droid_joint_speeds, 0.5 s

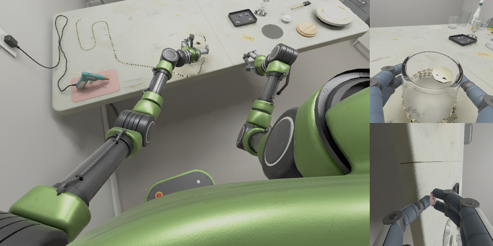R joints 41 18 97 15 -98 -39, 610 -527 29, 88 4 -47, 47 2 88, 0, tips 0 -7 144, 12 10 147, -12 10 146. L joints -32 44 44 70 -46 26, 745 -298 69, 77 -54 -34, -58 -82 0, 86, tips 0 52 145, 12 -50 146, -12 -53 146. Torso joints 432. Camera 91 -21 674, 39 -13 -91, -31 -95 0

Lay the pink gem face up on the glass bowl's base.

[-0.13, 0.33, -0.28, 0.10, -0.19, -0.48, 1.00, 0.000, 0.000, 0.000, 0.000, 0.000, 0.000, 0.000, 0.000, 0.000, 0.00, 0.00, 0.00, 0.00, 0.00, 0.00, 0.43, 0.000, 0.000, 0.000, 0.000, 0.000, 0.000, 0.000, 0.000, 0.000, 0.000]
